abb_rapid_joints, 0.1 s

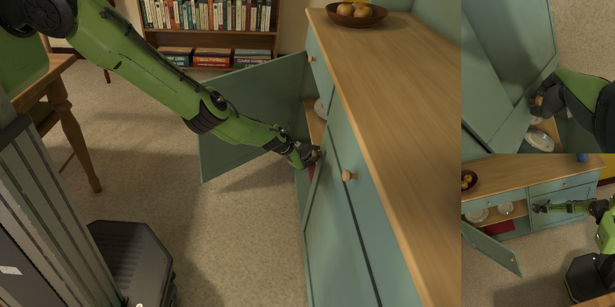R joints 7 42 31 -15 -129, 358 -739 573, 60 -79 -10, -19 -3 -98, 18, tips 15 30 125, 21 61 126, 4 64 126, -12 63 121. Torso joints 569. Camera -458 -512 1232, 76 7 -64, 9 -100 0
MoveAbsJ [6.8,42.5,31.3,-14.7,-128.7], vmax, fine, tool0;
g_MoveTo 17.8;
Set_thumb [15.5,29.5,125.0];
Set_index [21.0,60.5,126.2];
Set_middle [3.8,64.0,126.4];
Set_ring [-12.4,62.6,121.2];
Set_torso [569.3];

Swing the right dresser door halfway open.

MoveAbsJ [5.5,42.7,33.1,-15.2,-128.2], vmax, fine, tool0;
g_MoveTo 0.7;
Set_thumb [16.5,44.5,120.0];
Set_index [21.0,49.5,122.2];
Set_middle [3.8,60.0,123.4];
Set_ring [-12.4,55.4,121.2];
